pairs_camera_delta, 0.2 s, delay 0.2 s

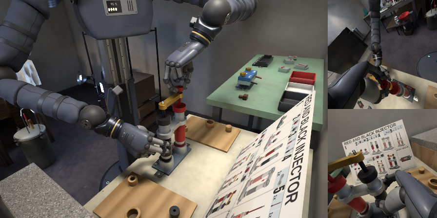R -2 102 590, 73 27 63, 53 37 -76, 30, tips 15 26 124, 23 71 125, 6 70 124, -10 40 58, -21 40 53. L 47 -69 581, 6 88 47, 96 -19 23, 18, tips 16 -29 124, 24 -63 125, 6 -62 125, -10 -43 56, -22 -42 51. Base. Camera 475, -6 -88 -47

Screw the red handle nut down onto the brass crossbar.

R: position x=+0 y=+4 z=+2 rotation rx=+0.1 ry=-0.1 rz=+0.1 grip=-14 thumb thumb_x=+2 thumb_y=+28 thumb_z=-10 index index_x=-1 index_y=-16 index_z=-5 middle middle_x=+0 middle_y=-14 middle_z=-5 ring ring_x=-1 ring_y=+2 ring_z=-2 little little_x=+0 little_y=+1 little_z=-2 | L: position x=+0 y=+4 z=+0 rotation rx=+3.1 ry=+44.0 rz=+23.7 grip=-15 thumb thumb_x=+1 thumb_y=-22 thumb_z=-7 index index_x=-2 index_y=+11 index_z=-3 middle middle_x=+0 middle_y=+8 middle_z=-3 ring ring_x=+0 ring_y=+0 ring_z=+0 little little_x=+0 little_y=+0 little_z=+0 | base forward=+0 left=+0 turn_left=+0.0
